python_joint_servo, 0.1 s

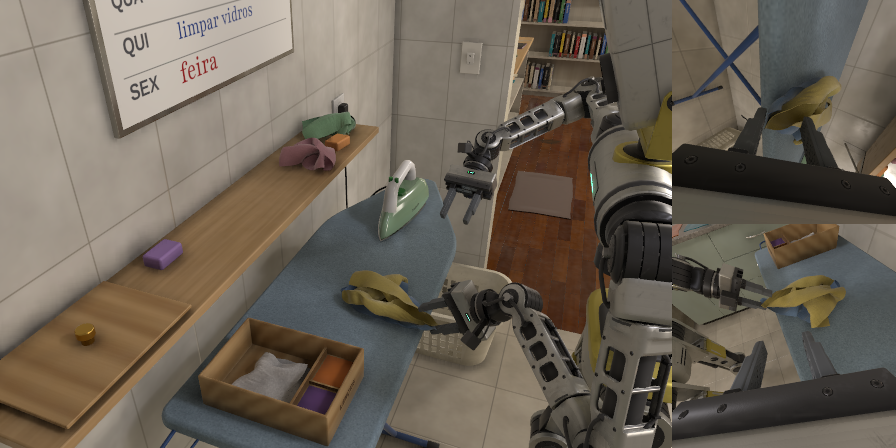R joints 95 87 -117 122 -40 39 -79, 356 -202 1026, 20 82 -53, 97 -23 0, 45. L joints -3 23 -52 128 -25 -66 133, 359 34 907, 79 -24 -57, 54 -17 82, 44. Torso joints 484. Base. Camera 236 941 1653, 30 -81 -50, -94 -33 -2
right.servo_j([1.666, 1.520, -2.041, 2.122, -0.706, 0.673, -1.381])
right.gripper.move(0.045)
left.servo_j([-0.057, 0.394, -0.916, 2.238, -0.441, -1.145, 2.329])
left.gripper.move(0.044)
torso.move(0.484)
base.move(0.000, 0.000, 0.000)

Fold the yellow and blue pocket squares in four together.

left.servo_j([-0.066, 0.401, -0.914, 2.235, -0.443, -1.133, 2.337])
left.gripper.move(0.042)
